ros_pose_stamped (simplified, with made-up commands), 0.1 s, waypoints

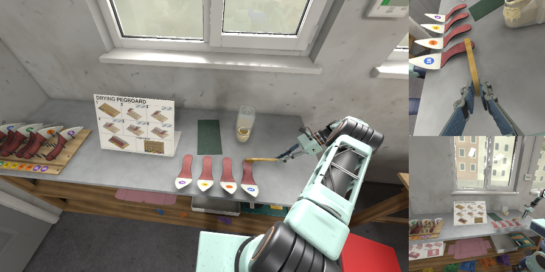R 510 -195 39, -18 69 -70, 97 3 -22, 13. Base. Head 6 49. Camera -2 143 763, 66 7 -75, 10 -99 0
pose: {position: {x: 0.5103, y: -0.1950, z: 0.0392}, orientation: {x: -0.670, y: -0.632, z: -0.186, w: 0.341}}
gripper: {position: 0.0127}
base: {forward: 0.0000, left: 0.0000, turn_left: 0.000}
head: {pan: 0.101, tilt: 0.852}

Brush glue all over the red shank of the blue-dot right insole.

pose: {position: {x: 0.5286, y: -0.1953, z: 0.0349}, orientation: {x: -0.667, y: -0.635, z: -0.202, w: 0.334}}
gripper: {position: 0.0098}
base: {forward: 0.0000, left: 0.0001, turn_left: 0.000}
head: {pan: 0.098, tilt: 0.850}
